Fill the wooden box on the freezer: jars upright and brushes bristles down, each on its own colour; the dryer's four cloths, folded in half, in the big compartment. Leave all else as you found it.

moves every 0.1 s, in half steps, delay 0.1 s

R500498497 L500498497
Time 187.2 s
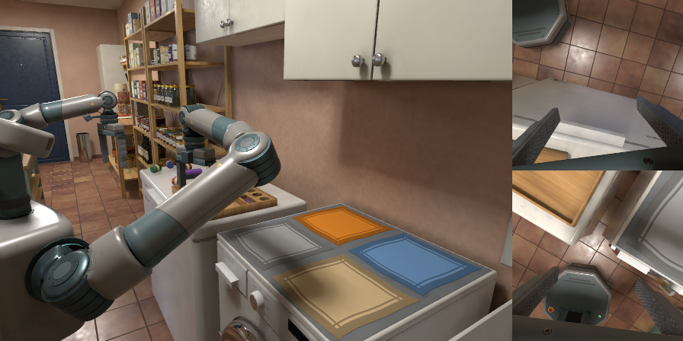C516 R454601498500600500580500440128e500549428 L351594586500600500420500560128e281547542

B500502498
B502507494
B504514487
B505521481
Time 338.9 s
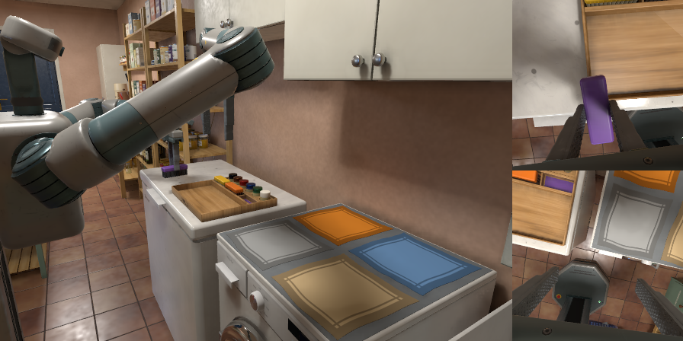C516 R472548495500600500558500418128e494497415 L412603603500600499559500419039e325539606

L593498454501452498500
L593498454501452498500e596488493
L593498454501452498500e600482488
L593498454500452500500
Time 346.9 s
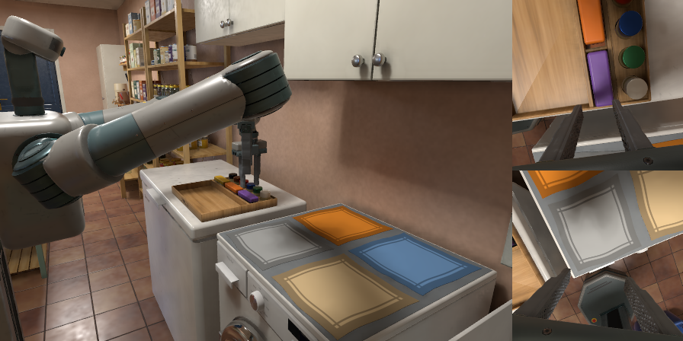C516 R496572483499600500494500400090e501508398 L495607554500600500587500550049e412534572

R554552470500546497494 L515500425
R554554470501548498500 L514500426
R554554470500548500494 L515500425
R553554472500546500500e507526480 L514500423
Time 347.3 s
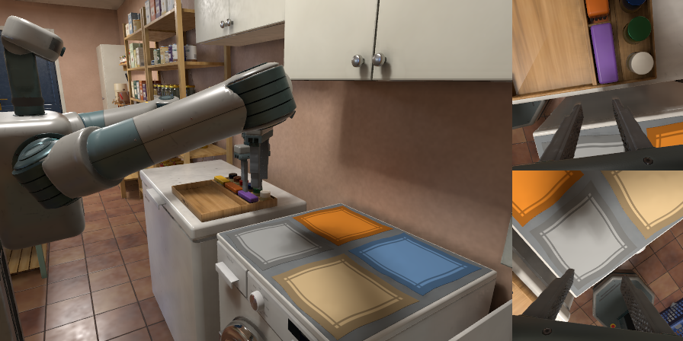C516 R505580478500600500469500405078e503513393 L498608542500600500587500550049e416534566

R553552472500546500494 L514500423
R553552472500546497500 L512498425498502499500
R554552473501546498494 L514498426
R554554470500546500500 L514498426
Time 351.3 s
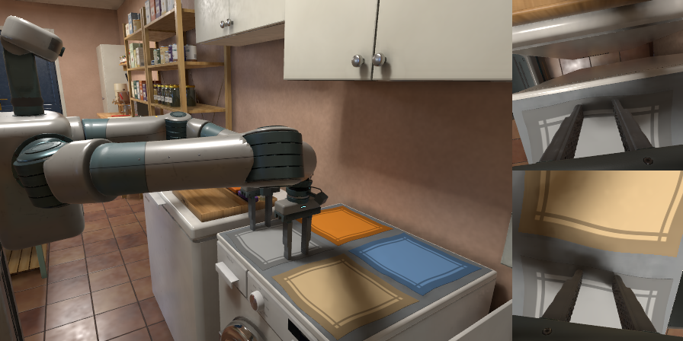C516 R531631464500600500413500451047e508538386 L505631512500600501588500548047e429548548

hold
R499504502500500500497 L497506500500500500497
hold
R499504502500500500497 L497504500500500500497
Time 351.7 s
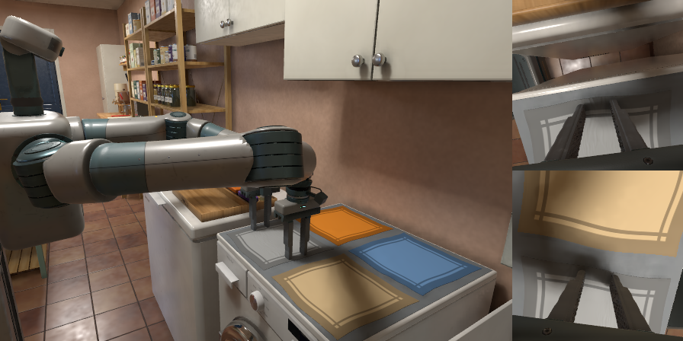C516 R531631464500600500413500451042e508538386 L505631512500600501588500548042e430548548

hold
hold
R497504500500500500497 L497504500500500500497
R497504500500500500497 L497504500500500500497
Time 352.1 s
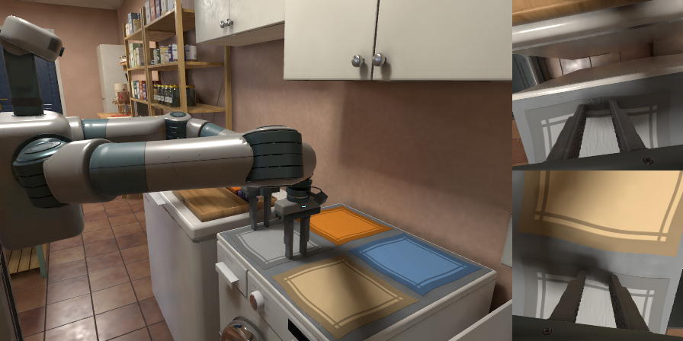C516 R531631465500600500413500451039e508538387 L505631512500600501588500548039e430548548

R497504500500500500497 L497504500500500500497
hold
R498504499500500500497 L497504500500500500497
hold
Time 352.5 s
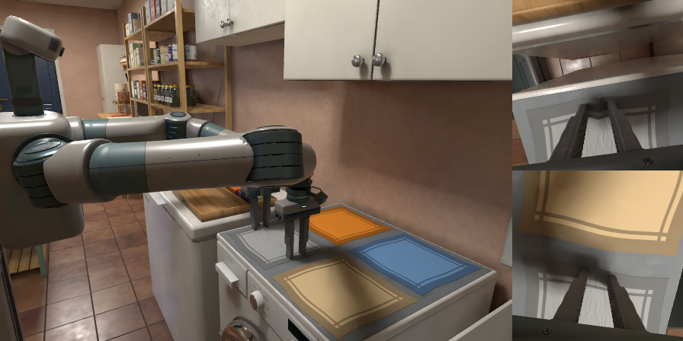C516 R531631465500600500413500451034e508538387 L505631512500600501588500548034e430548548

R498504499500500500497 L497504500498500499497
hold
R497504500500500500497 L497504500500500500497
hold
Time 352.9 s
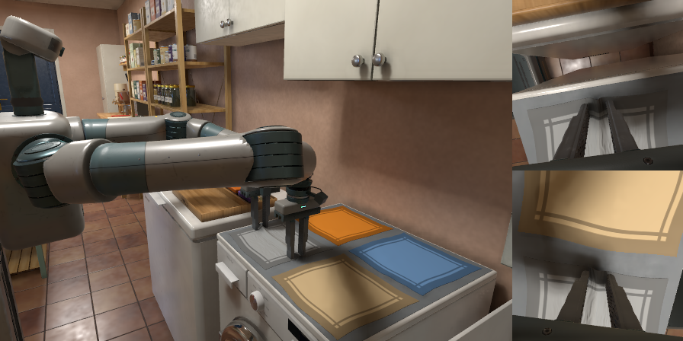C516 R531631465500600500413500451029e508538387 L505631512500600500588500548029e429548548

R497504500500500500497 L497506500500500500497
hold
R498504499500500500497 L497504500500500500497
hold
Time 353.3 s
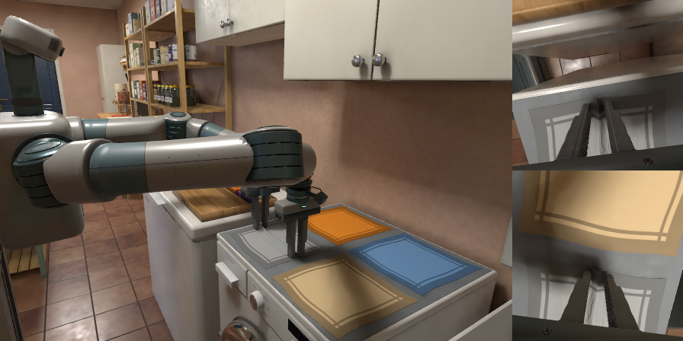C516 R531631465500600500413500451024e508538387 L505631512500600501588500548023e429548548

R498504499500500500497 L497504500500500500497
hold
R498504499500500500497 L497504500500500500497
hold
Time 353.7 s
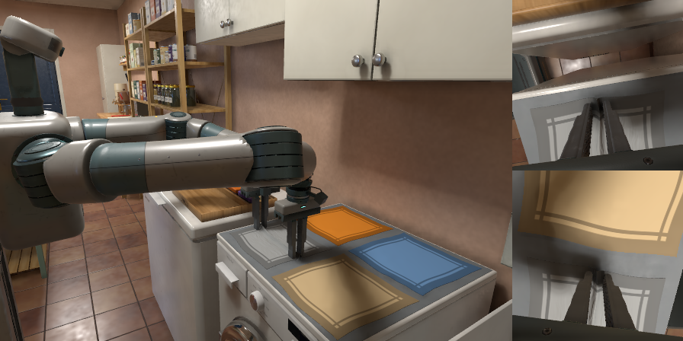C516 R531631465500600500413500451019e508538386 L505631512500600501588500548018e430548548

R498504499500500500497 L497504500500500500497
hold
R498504499498500499497 L497504500500500500497
hold
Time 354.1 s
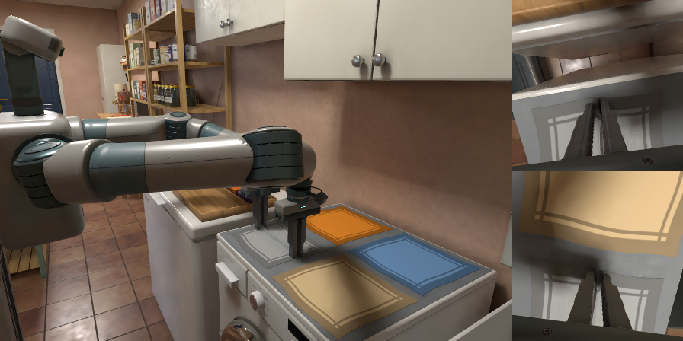C516 R531631465500600500413500451013e508538386 L505631512500600501588500548013e430548548

R497504500500500500497 L497504500500500500497
hold
R498504499500500500497 L497504500500500500497
hold
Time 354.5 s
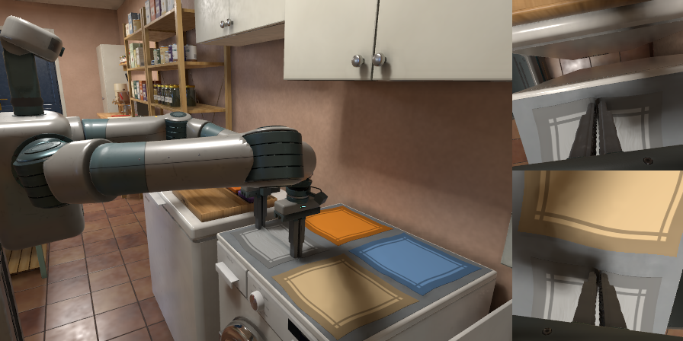C516 R531631465500600500413500451006e508538386 L505631512500600501588500548005e430548548

hold
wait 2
R498504499500500500506 L497504500498500499506
hold
hold
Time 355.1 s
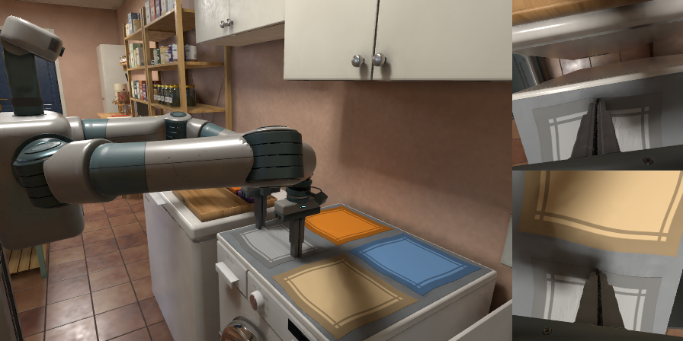C516 R531631465500600500413500451003e508538386 L505631512500600501588500548003e430548548

L497504500500500500500
hold
hold
hold
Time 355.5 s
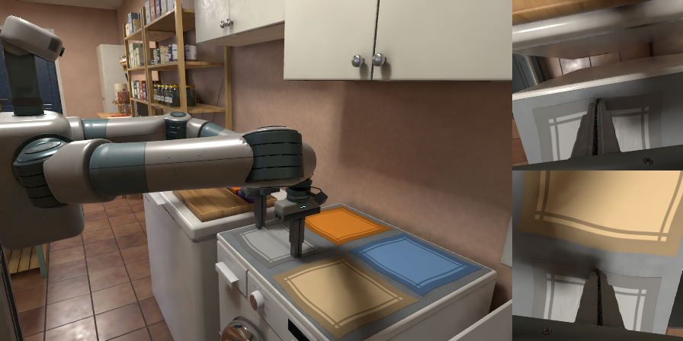C516 R531631465500600500413500451003e508538386 L505631512500600501588500548003e429548548

hold
R498498499 L497498500
R498488499 L497488500
R497468500e498478503 L497468500
R497446500e496468502 L496446499
R496430502e496466502 L494430501
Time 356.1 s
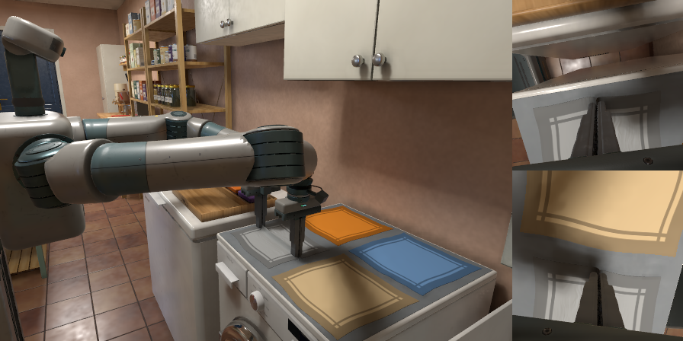C516 R531629465500600500413500451003e508537386 L505629512500600500588500548003e429547548

R496426502 L494426501
R497426500 L496426499
R499426502500502500500 L497426500
R498426499 L497428500
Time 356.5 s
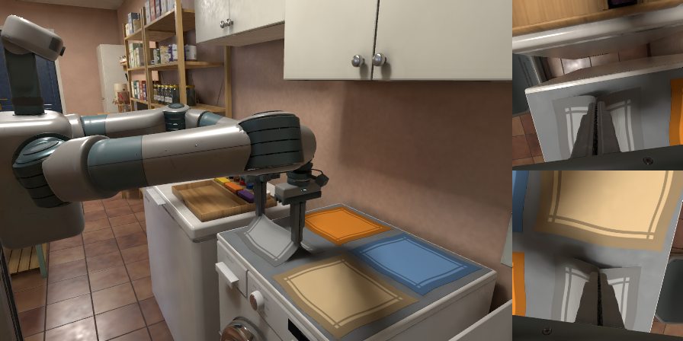C516 R531618465500600500413500451003e507532385 L505618512500600501588500548003e429540549

R497426500 L497426500
R496426499 L496426499
R496426502497500500500 L494426501
R494426508498500499500 L493428507
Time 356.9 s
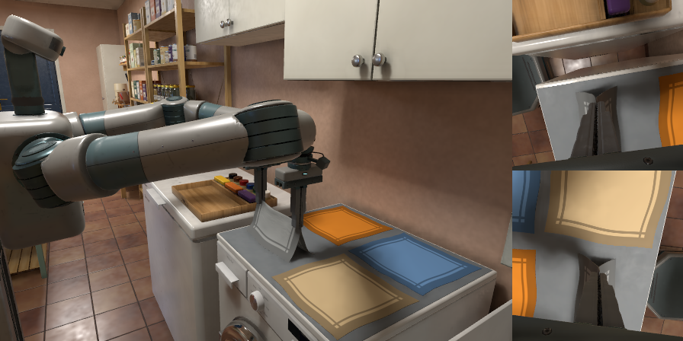C516 R531606465500600501413501451003e506527384 L505606512500600501588500548003e428534548

R487430518500500497500e493464520 L487430518500500497500
R477442538502500494500 L476442537501500496500
R466460557503500492500 L465458556503500492500
R457476573505500489500 L456476572505498489500
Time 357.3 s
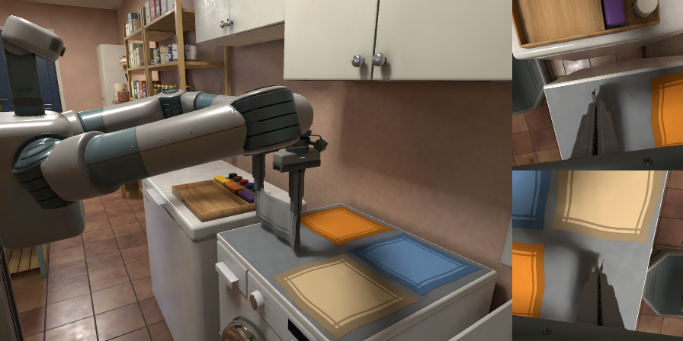C516 R529596468502600501413502452003e505521385 L503596515502600501588498548003e425528550

R454490580507500487500 L453490579505498489500
R450496582508500489500 L450496582507500490500
R450498582508500489500e500486562 L450498582507500490500
R450498582508498489500e499486566 L450500582508500489500
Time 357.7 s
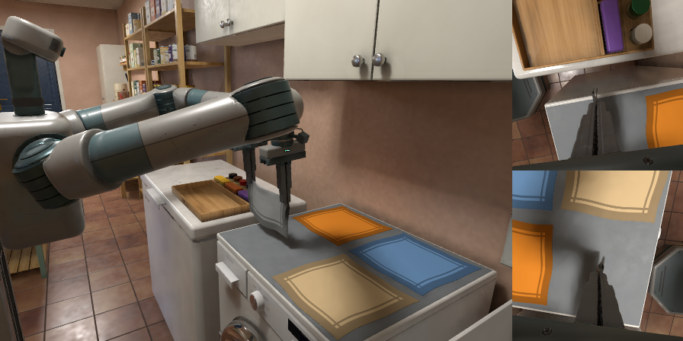C516 R522594481508600504413509452003e505518393 L496594527508600504587491549003e416524563

R452498584508498489500e497484569 L447500583507500487500
R451498585507498487500 L447500583507500487500
R451500585507500487500 L449498584507498487500
R450500582507500487500 L450498582505498489500
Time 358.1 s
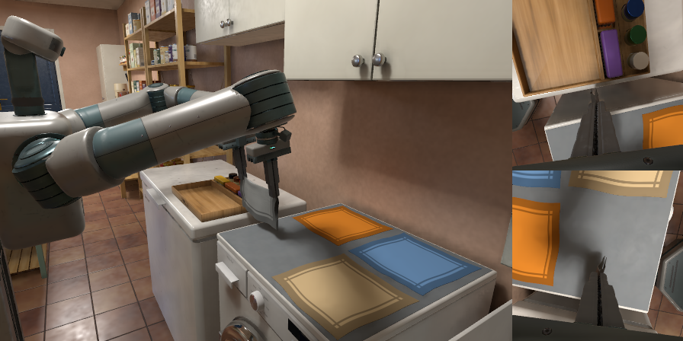C516 R515594494514599508414516452003e504515403 L488594540514599508586483548003e405523575

R450500582508500489500 L450498582507500490500
R450498582508500489500 L450498582508500489500
R450498582508500489500 L450498582508500489500
R452498584508498486500e482490583 L450498582507500487500e421504551
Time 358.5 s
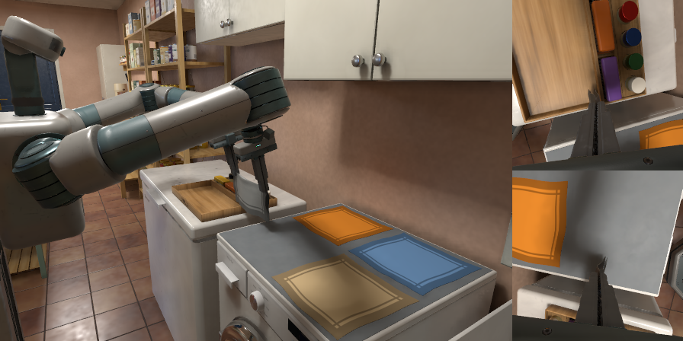C516 R508595507521597511415524453003e503514415 L481594554521597512585476548003e393523584

R452498584508498486500e478488585 L447500583507500487500e418506549
R452498584507498487500e475490586 L449498581507500487500e417508546
R450498582508500489500e473494584 L449498581507498487500e418512542
R450498582508500489500 L451496581507498487500e417514539
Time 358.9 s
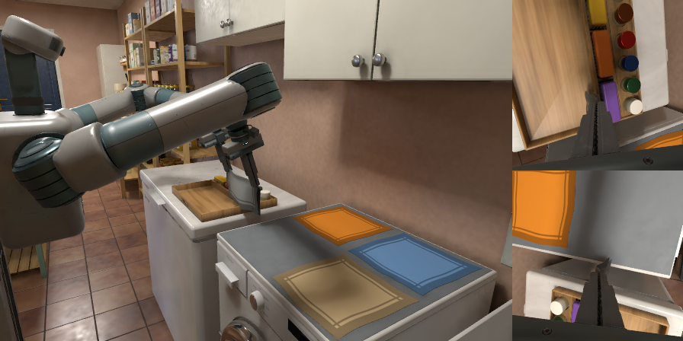C516 R500595521528595515418531453003e499511428 L473595567527595515583469547003e380523593

R451498581508500489500 L451498581508498489500e417516536
R451498581507498487500 L451498581508500489500e417518533
R453498582508498486500 L451498581508500489500e416518531
R453498582508498486500 L451498581507500487500e416520528
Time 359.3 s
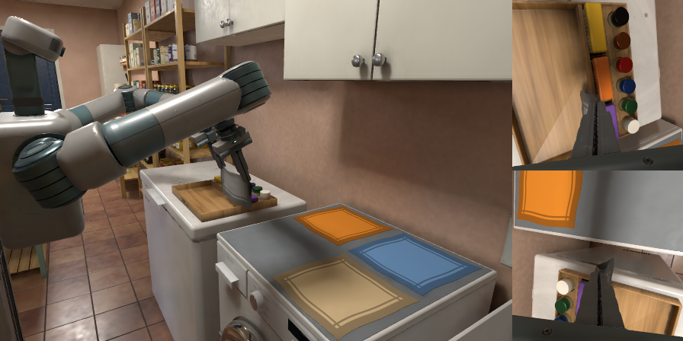C516 R493595534533592518420538454003e494510441 L465594581534592519580461546003e366525599

R453498582509500487500 L451496581507500487500
R451498581508500489500 L451496581507498487500
R453498579508500489500 L451498581508500489500
R453498579508500489500 L453498579508498489500
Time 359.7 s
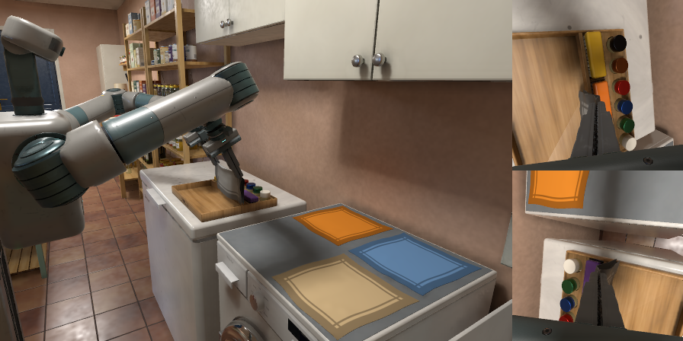C516 R485595548540589522423545456003e487510454 L458594594540589522577454545003e351528603

R454498578507498487500 L452496576508500489500
R461498563505498489500 L461496563507500490500e435516507
R473496544506498492500 L470496545505500494500
R485496524504500495500 L484496523
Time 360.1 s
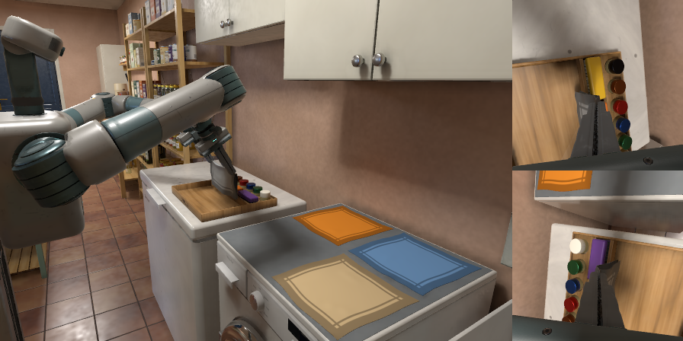C516 R478595560545586525426551456003e479512466 L451594606545586526574448543003e338532605

hold
hold
L498498499
hold
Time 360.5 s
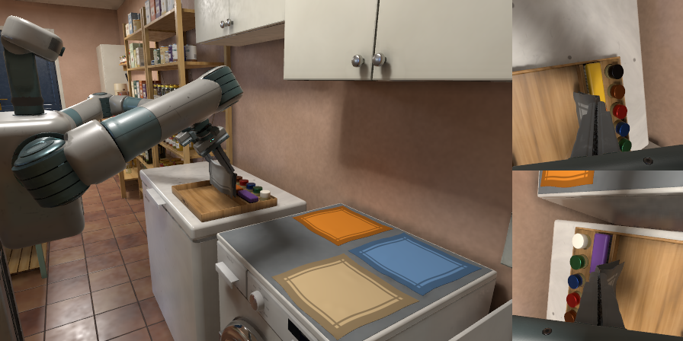C516 R477595562546585526427553457003e477512469 L449594608545585526574448543003e335533606

hold
hold
hold
R502498494 L501498496
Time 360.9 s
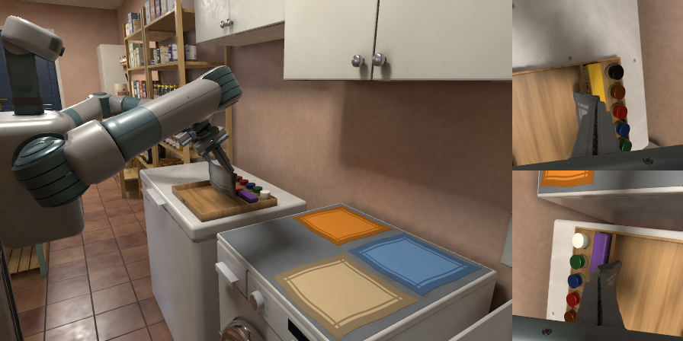C516 R477595562546585526427553457003e477512469 L449594608545585526574448543003e335533606

R503498492 L504496495
hold
L501496496
hold
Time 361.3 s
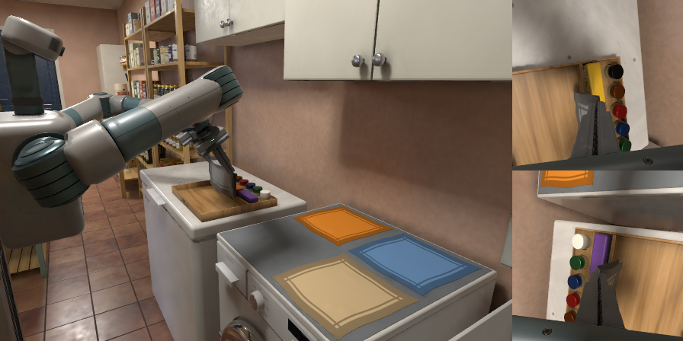C516 R477595562546585526427553457003e477512469 L450594608545585526574448543003e335533606

hold
R500498497
hold
L500498497
R501502498 L501502498
R503508500 L504508501501500498500
R509520501 L510518503
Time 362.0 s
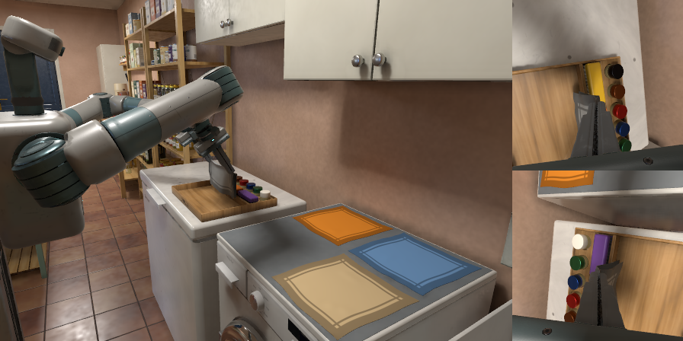C516 R477595562546585526427553457003e477512469 L450595608545585526574448543003e335533606

R512528504503500500500 L514528505
R504534501 L510534503501498498500
R495534494 L500536497
R482530487 L487530488
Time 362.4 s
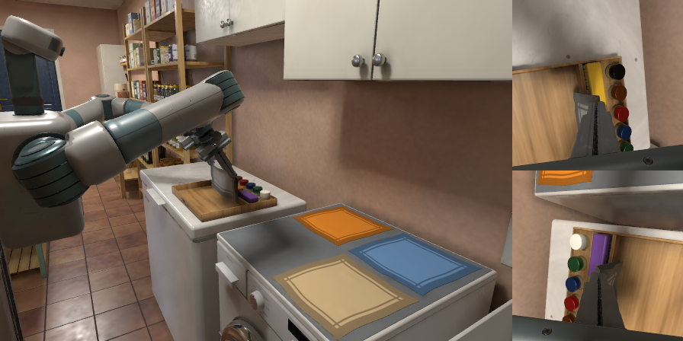C516 R479600563546585526427553458003e478515470 L452599609546585527573447543003e337535606

R473526483 L476528482
R470526481e494506508 L470526481
R468528479 L468526479
R468528479 L469526478e479512502
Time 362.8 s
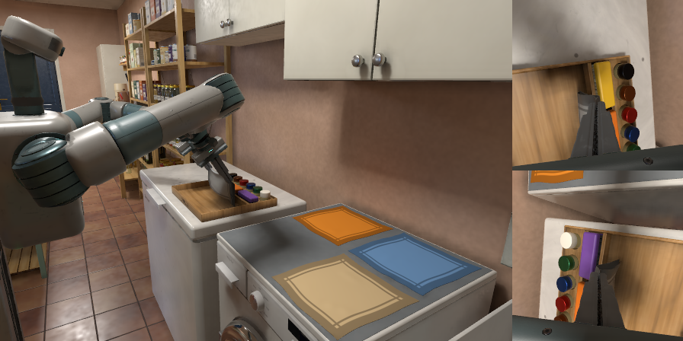C516 R475604561546585527427553458003e478516470 L448604607546584527573446543003e335538606

R468528479 L468528479e480508500
R468528479 L468528479
R466530478 L468530479
R468528479 L468528479
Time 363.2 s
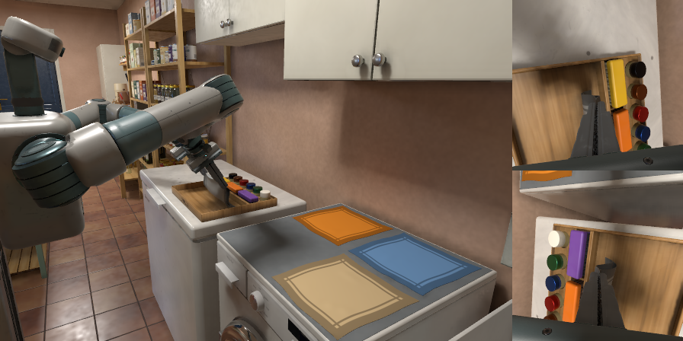C516 R470609558546585527427553458003e477517472 L443609604546584527573446543003e331539606

R468530479 L466530478
R470530481 L468530479
R468530479 L469530478
R470528481 L470530481
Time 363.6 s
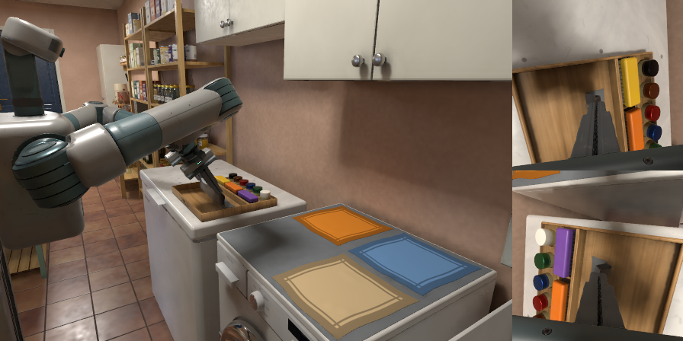C516 R465614555546585527427553458003e476519473 L438614601546584527573446543003e327542606

R471528479 L470530481
R472530480 L471530482
R471530482 L472530480
R471530482 L472530480
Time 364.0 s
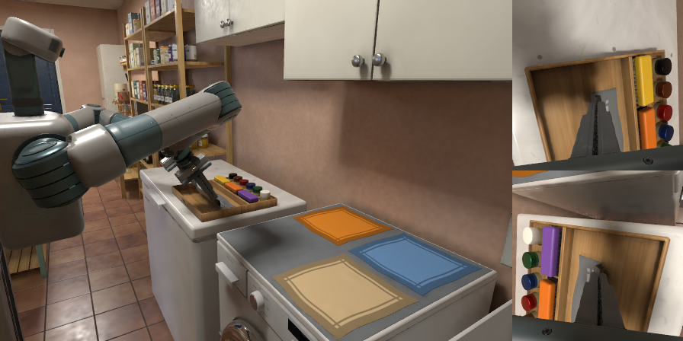C516 R460619552546585527427553458003e476522475 L433619598546584527573446543003e324545606

R473530483 L472528480
R472530480 L471530482e483508500
R474530481 L473528483e483508500
R479524485 L479522485
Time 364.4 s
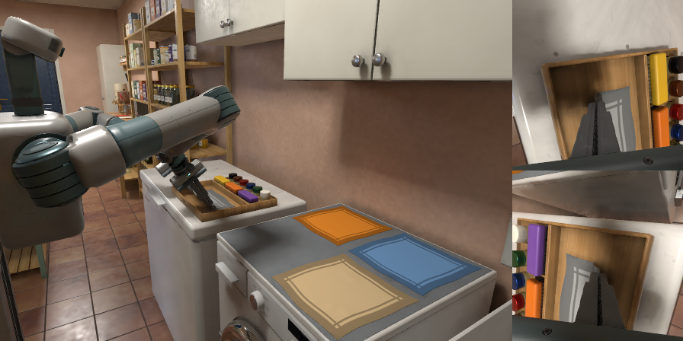C516 R456624550546585527427553458003e475525477 L429624596546584527573446543003e321548606

R484518488 L484518488
R490508493
L495502494
hold
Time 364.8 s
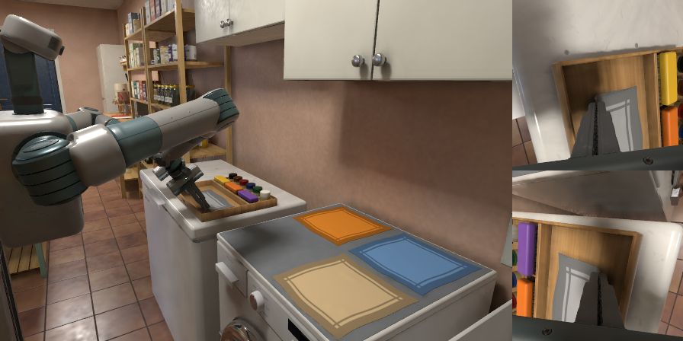C516 R453627548546585527427553458003e474527479 L427627594546585527573447543003e319549606

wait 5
R498498499
hold
hold
R500498497500500500512 L500498497500500500512
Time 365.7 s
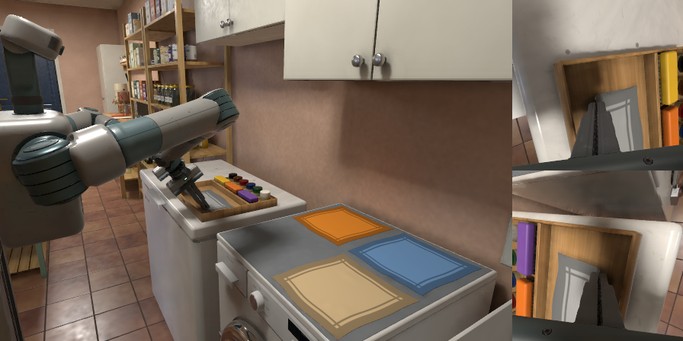C516 R453628548546585527427553458003e474527479 L426628594546585527573447543003e319549606

hold
hold
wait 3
R498494496 L498494496
R495490494 L495488496
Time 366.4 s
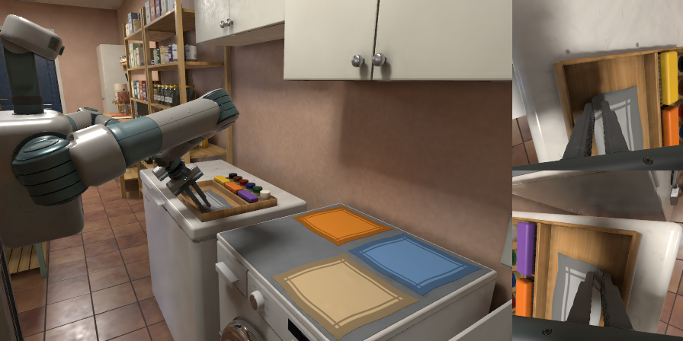C516 R453628548546585526427553458015e474527479 L426628594546585527573447543015e319549606

R489480492 L490478493
R484470488 L485470489
R482462487 L481462486
R481456486 L479456485
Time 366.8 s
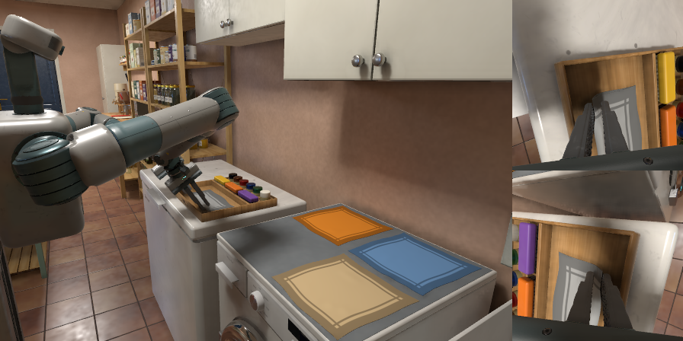C516 R452625548546585526427553458015e474525479 L425625594546585527573447543015e318548606

R482446487 L481446489
R485438489e491456489 L485438489
R489428487 L489428487e485472497
R497426480499500502503 L496426482499500502503e500466497
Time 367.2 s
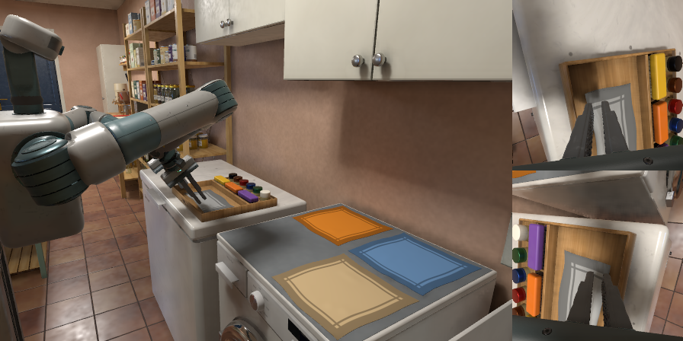C516 R449618546546585527427553458015e473520477 L422618592546584527573446543015e314546605

R515434462496500505500 L515434462496500505500
R539452439496500509503 L539450439496502509503
R560472420493500513500 L562470421493502513500
R573486410492500514503 L573484410492500514503e642462504
